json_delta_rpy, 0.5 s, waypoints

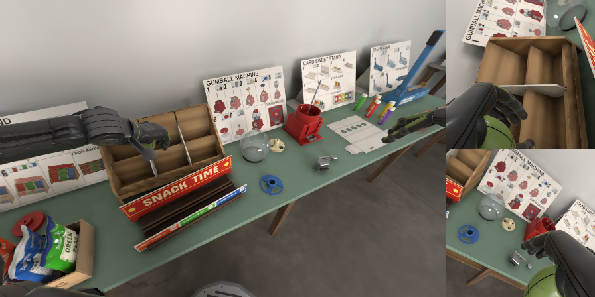R 378 -322 337, 0 1 -100, 89 46 0, 96, tips 15 -12 123, 21 106 124, 4 106 125, -13 107 122, -28 104 102. L 459 285 173, 14 21 -97, -92 40 -4, 28, tips 15 -25 124, 21 -68 125, 4 -68 125, -12 -69 121, -27 -71 109. Base. Head 9 45. Camera 102 12 582, 70 11 -71, 16 -99 0

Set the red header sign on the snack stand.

{"right": {"position": {"x": 0.0, "y": -0.2, "z": 0.0}, "rotation": {"roll": 0.1, "pitch": 0.0, "yaw": 0.0}}, "left": {"position": {"x": -28.3, "y": -51.0, "z": -12.5}, "rotation": {"roll": -7.4, "pitch": 3.4, "yaw": 32.8}, "thumb": {"thumb_x": 0.4, "thumb_y": 0.0, "thumb_z": 0.1}, "index": {"index_x": -0.3, "index_y": -0.6, "index_z": -0.1}, "middle": {"middle_x": 0.0, "middle_y": -0.1, "middle_z": 0.0}, "ring": {"ring_x": 0.0, "ring_y": -0.2, "ring_z": 0.1}}}
